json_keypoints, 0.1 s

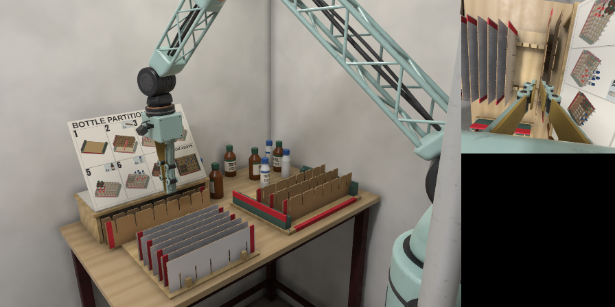R 787 252 162, -1 -2 -100, 100 -1 -1, 12. Camera -199 757 620, 75 -58 -31, -62 -78 -4
{"arm": {"points": [787.9, 254.7, 282.4, 770.9, 252.7, 162.5, 802.9, 252.3, 162.3]}}

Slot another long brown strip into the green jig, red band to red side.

{"arm": {"points": [797.0, 286.4, 267.4, 781.0, 286.2, 147.4, 813.0, 285.9, 147.4]}}
